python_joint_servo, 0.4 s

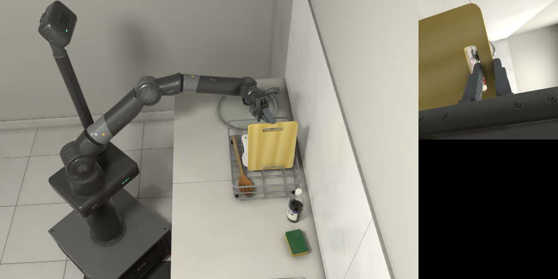R joints -73 54 -31 54 -70 72 13, 635 555 337, 91 -41 3, -2 2 100, 20. Camera 1271 -373 1630, -46 43 -78, 73 68 -6
arm.servo_j([-1.272, 0.940, -0.547, 0.940, -1.224, 1.264, 0.227])
arm.gripper.move(0.020)

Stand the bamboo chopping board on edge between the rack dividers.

arm.servo_j([-1.311, 1.007, -0.574, 0.973, -1.268, 1.290, 0.302])
arm.gripper.move(0.000)
